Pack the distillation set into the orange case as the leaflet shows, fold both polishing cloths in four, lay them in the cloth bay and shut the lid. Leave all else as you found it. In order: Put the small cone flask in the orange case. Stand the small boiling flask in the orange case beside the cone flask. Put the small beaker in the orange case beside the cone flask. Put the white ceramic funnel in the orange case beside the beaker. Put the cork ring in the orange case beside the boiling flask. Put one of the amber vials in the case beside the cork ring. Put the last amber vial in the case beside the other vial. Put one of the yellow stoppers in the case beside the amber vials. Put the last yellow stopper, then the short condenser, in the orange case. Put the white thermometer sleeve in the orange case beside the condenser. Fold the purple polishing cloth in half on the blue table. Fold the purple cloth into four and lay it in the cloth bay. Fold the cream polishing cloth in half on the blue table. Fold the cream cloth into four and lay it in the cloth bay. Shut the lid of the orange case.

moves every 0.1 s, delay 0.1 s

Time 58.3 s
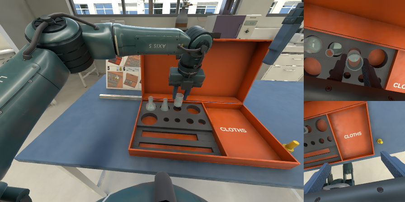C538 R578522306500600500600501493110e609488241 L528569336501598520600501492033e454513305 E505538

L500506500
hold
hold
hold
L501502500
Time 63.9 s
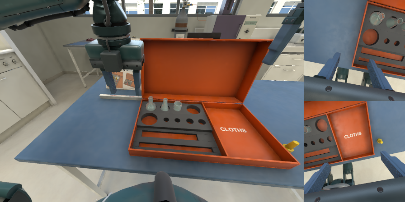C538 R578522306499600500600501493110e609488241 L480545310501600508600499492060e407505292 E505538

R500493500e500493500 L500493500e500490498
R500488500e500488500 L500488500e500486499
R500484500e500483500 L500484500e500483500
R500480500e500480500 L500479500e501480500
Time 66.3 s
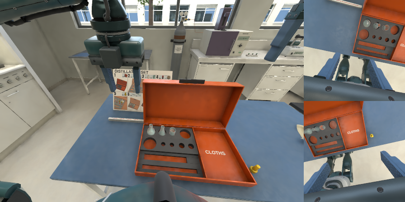C538 R579520307499600500600501493110e608489241 L481543310501600509600499492060e407505292 E505538

R500480500e500479500 L500479500e500479500
R500482500e501480500 L500482500e500480501
R500485500e503481499 L500486500e499481501
R500490500e502487500 L500491500e499487501
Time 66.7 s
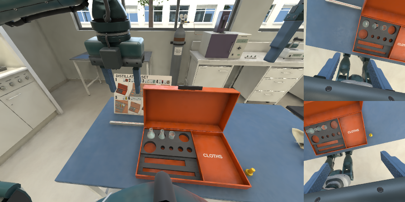C538 R578521307500600500600500493110e608489241 L481544310501600509600499492060e407505292 E505538

L500495500
hold
hold
hold
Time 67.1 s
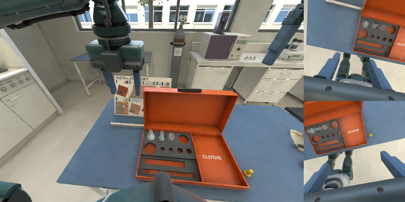C538 R579522306499600500600501493110e609488241 L481545310501600508600499492060e407504292 E505538

hold
B500499502
L500500500 B499497508
B498494519
B496491531
B495487543
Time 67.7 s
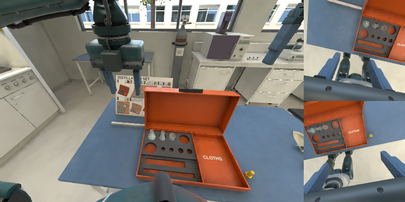C538 R578522306499600500600501493110e609488241 L481545310501600508600499492060e407504292 E505538

B495484553
B494481561
B494479567
B493477574
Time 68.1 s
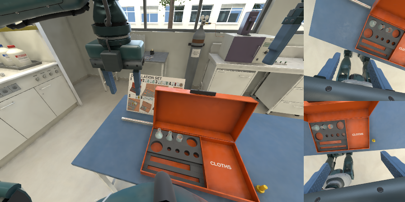C538 R578522307500600500600500493110e609488243 L481545310501600509600499492060e407504289 E505538

B493476578
B492476580
B493476579
B493476578
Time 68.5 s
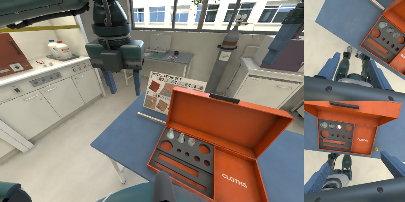C538 R578522307500600500600500493110e609488241 L481545310501600509600499492060e407504292 E505538

B493477575
B493479569
B494481563
B495483555
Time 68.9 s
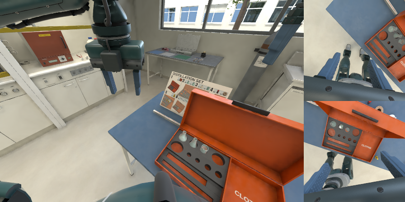C538 R578522307500600500600500493110e609488241 L481545310501600509600499492060e407504292 E505538

B495486545
B496490534
B498493523
B499496512
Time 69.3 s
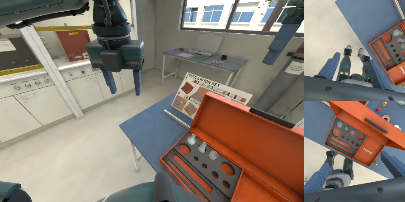C538 R578522307500600500600501493110e609488241 L480545310501600509600499492060e407504292 E505538

hold
B500500501
B500500502
B499499505
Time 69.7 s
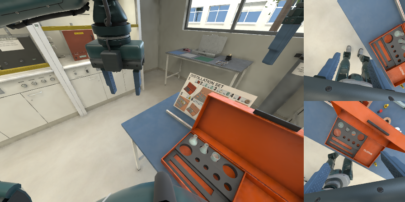C538 R578522307499600500600501493110e609488241 L481545310501600509600499492060e407504292 E505538

B499498507
B499497508
B499497509
B499497511
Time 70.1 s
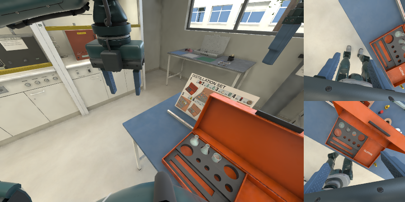C538 R578522306499600500600501493110e609488241 L481545310501600509600499492060e407504292 E505538

B499496512
B498496513
B498496514
B498496515
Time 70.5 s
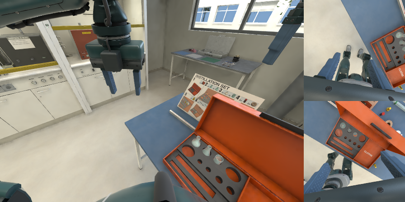C538 R578522306500600500600501493110e609488241 L481545310501600508600499492060e407504292 E505538

B498495516
B498495517
B498495517
B498494517
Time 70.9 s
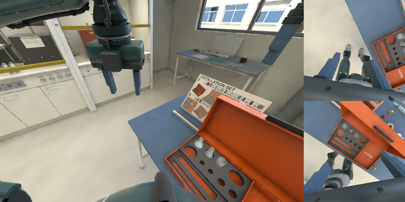C538 R578522306500600500600501493110e609488241 L481545310501600509600499492060e407504292 E505538

B498494517
B498495518
B498495518
B498494518
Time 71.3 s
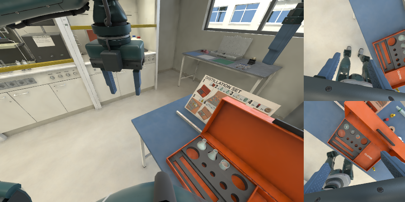C538 R578522307499600500600501493110e609488241 L480545310501600509600499492060e407504292 E505538

B498494518
B499495518
B499495517
B498495516
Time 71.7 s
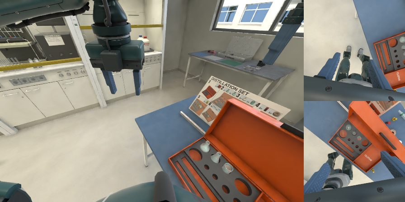C538 R578522307499600500600501493110e609488241 L480545310501600509600500492060e407504292 E505538

B498495515
B498496514
B499496514
B499496513
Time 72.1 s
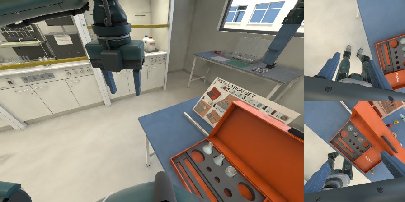C538 R578522307499600500600501493110e609488241 L481545310501600509600499492060e407504292 E505538

B499497511
B498497509
B499498508
B499498507
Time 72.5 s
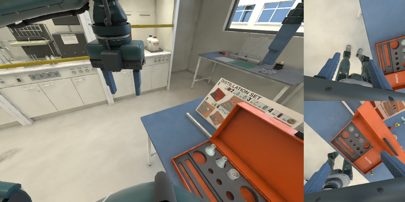C538 R578522306499600500600501493110e609488241 L481545310501600508600499492060e407504292 E505538

B500498506
B500499504
B500499503
hold
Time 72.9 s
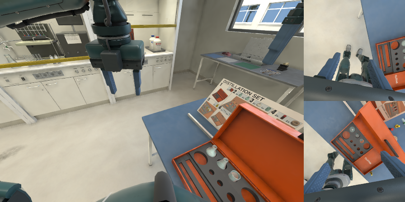C538 R578522306499600500600501493110e609488241 L481545310501600509600499492060e407504292 E505538

hold
hold
hold
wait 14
E491502
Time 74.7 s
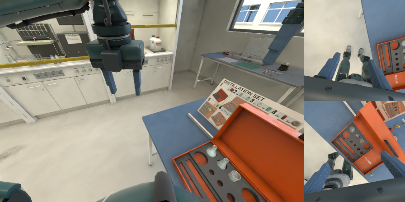C538 R578522307499600500600501493110e609488241 L481545310501600509600499492060e407504292 E505538

E469507
E436513
E403520
E375525
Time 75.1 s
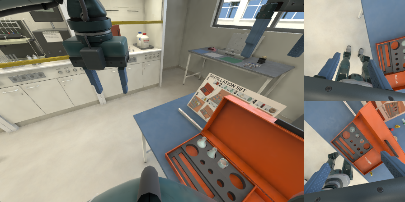C540 R565521318499600500600501508110e605488258 L468544306500600509600499507060e398504277 E496540

E360528
E358528
E370526
E395521
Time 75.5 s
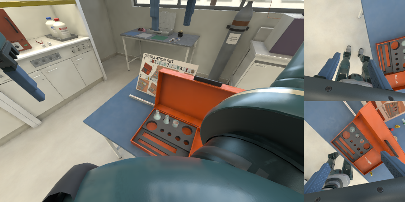C547 R504518340499600500579501561110e570485312 L429541277495600507580499561060e386501215 E463546

E430514
hold
hold
hold
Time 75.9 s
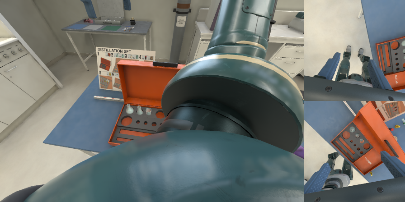C550 R470517337499600500557501582110e542483330 L417540255493600505558499582060e395499182 E446550

hold
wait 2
R500500500500501500500
R502501502500504500500
R504502505500508500500
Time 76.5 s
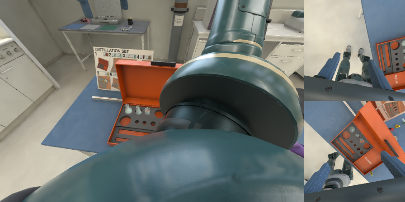C550 R469517337500600500557501582110e541483330 L417540254493600505557499582060e395499181 E445550

R507504509500513500500
R509505511500516500500
R509505511500518500500
R509505511500518500500
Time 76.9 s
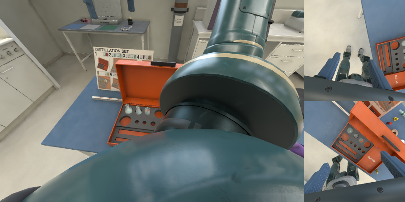C550 R472518341499600500572501569110e543484330 L417540254493600505557499582060e395499181 E445550

R509505511500518500500
R509505511500518500500
R509505511500518499500
R509505511500518499500
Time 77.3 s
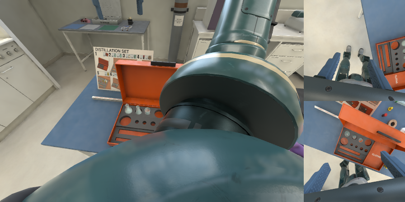C550 R475520345499600500588501548110e546485330 L417540254493600505557499582060e395499181 E445550

R509504511500518500500
R509504511501517500500
R509505511501518500500
R509505511500518500500
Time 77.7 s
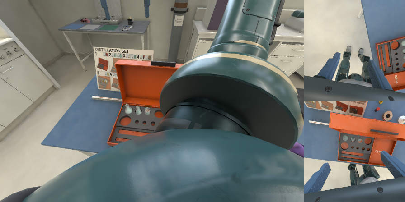C550 R479522350500600500597500523110e549486330 L417540254493600505557499582060e395499181 E445550

R509505511500518500500
R509505511500517500500
R509505511500517500500
R509505511500518500500
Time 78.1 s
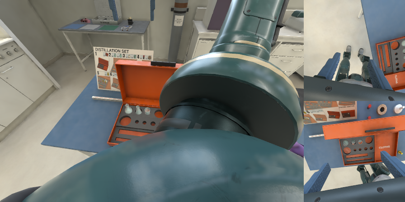C550 R483525355499600500600501497110e551487330 L417540254493600505557499582060e395499181 E445550

R509506511500518499500
R509506511500518499500
R509506511501518500500
R510506511501518500500
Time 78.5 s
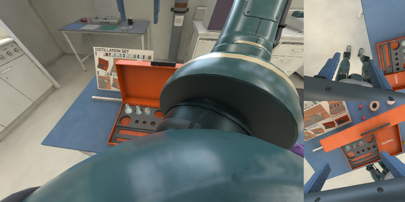C550 R487527360500600499595500470110e553488330 L417540254493600505557499582060e395499181 E445550

R511507512500517500500
R511508513500517500500
R511509513500518500500
R512509513500518500500
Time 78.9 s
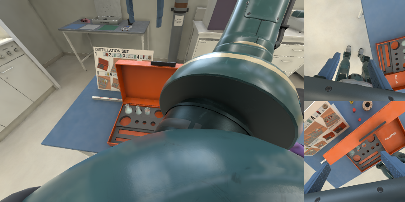C550 R491530365500600500584500446110e556489330 L417540254493600505557499582060e395499181 E445550

R512509513501518500500
R511509513501518500500
R511510512500517500500
R511510513500517500500
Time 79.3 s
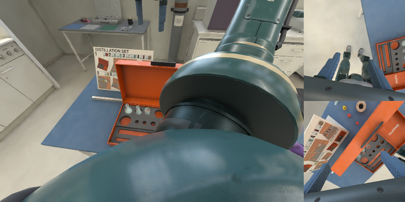C550 R496534371500600500567500426110e558491330 L417540254493600505557499582060e395499181 E445550

R512509513500518500500
R512509513500518500500
R512509512500518499500e501499498
R511510513501518499500e500498498
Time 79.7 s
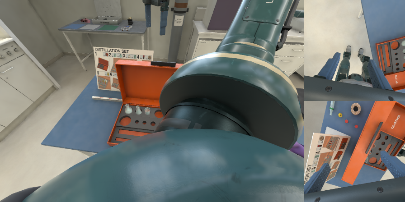C550 R501538376499600499545500411110e559492330 L417540254493600505557499582060e395499181 E445550

R511509513501518500500
R511509513500517500500
R512510513500517500500
R512510513500518500500
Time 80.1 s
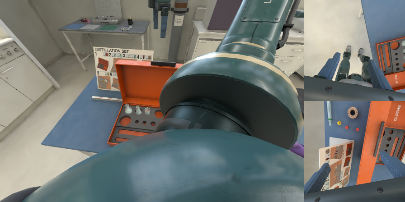C550 R505542382500600500520500402110e560492330 L417540254493600505557499582060e395499181 E445550

R511509512501518500500
R511509512501517500500
R509507510500514500500
R506505507500510500500
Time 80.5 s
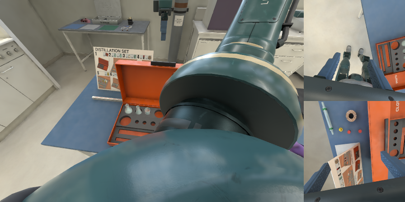C550 R510546387499600500495500400110e560493331 L417540254493600505557499582060e395499181 E445550

R503503504
hold
hold
hold
R505501499500504499496
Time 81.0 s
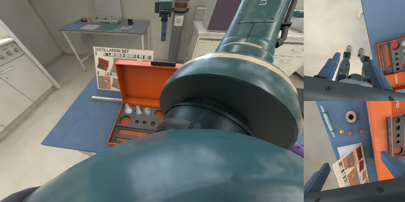C550 R511547389500600500489500401110e560494331 L417540254493600505557499582060e395499181 E445550

R512503499499509499489
R519505498499513499500
R522506498499516498493
R524506498499517498500
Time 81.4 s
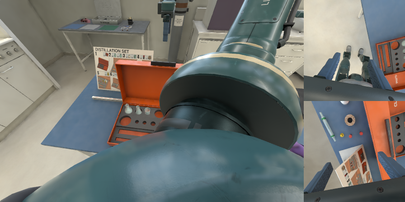C550 R516548388501600499477499403099e562494330 L417540254493600505557499582060e396499181 E445550

R524506498499518498493
R525506498499518498500
R525506498499517498494
R524506498499517498500
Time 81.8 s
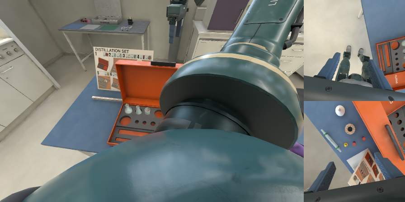C550 R526551388503600497453499412085e566493327 L417540254493600505557499582060e395499181 E445550

R524506498499518498493
R524506498499518498500
R524506498499517498493
R523507498499517498500
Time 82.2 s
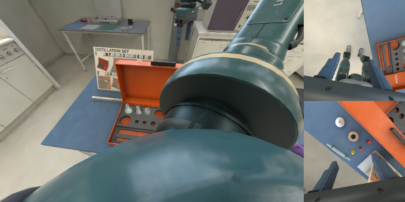C550 R536554387504600494431499427072e569493324 L417540254493600505557499582060e395499181 E445550

R523508498499518498494
R522511497499518498500
R522515497498517498497
R522521496498517499500e501501500
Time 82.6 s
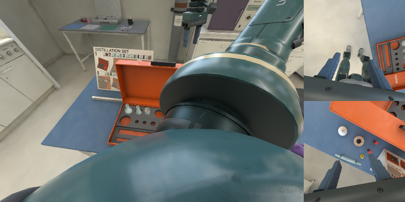C550 R546557386505600491415499448059e571492322 L417540254493600505557499582060e395499181 E445550

R522526496497518499497e502503501
R521530495497517499500
R520533495497517499497
R520534495497517499500
